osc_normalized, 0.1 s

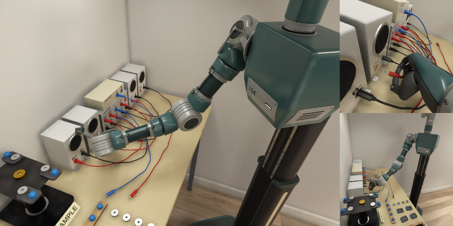R 548 -317 36, 28 -31 -91, -55 -83 11, 2, tips 18 34 106, 19 57 107, 7 45 63, -10 43 57, -22 41 51. Base. Camera 475 440 776, -22 -77 -60, -97 25 4

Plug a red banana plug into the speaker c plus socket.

[0.022, -0.017, -0.009, 0.000, 0.000, 0.000, 1.00, 0.000, 0.000, 0.000, 0.001, -0.007, 0.000, 0.000, 0.000, 0.000, 0.000, 0.000, 0.000, 0.000, 0.000, 0.000, 0.000, 0.000, 0.000]
